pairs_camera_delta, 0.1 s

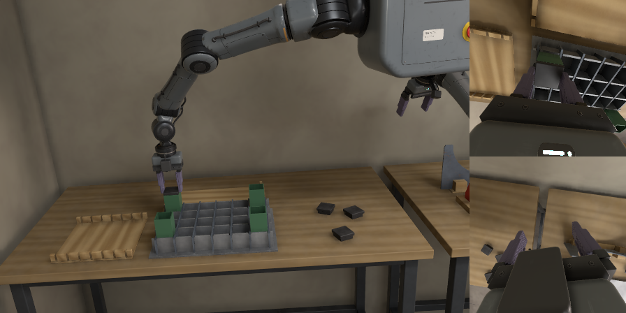R 640 -170 1641, -4 71 71, 95 -20 25, 94. L -213 106 1539, 8 94 34, 100 -7 -4, 50. Base. Camera 742, -8 -94 -34

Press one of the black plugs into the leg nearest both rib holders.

R: position x=+0 y=+0 z=+0 | L: position x=+0 y=+0 z=+0 grip=+18
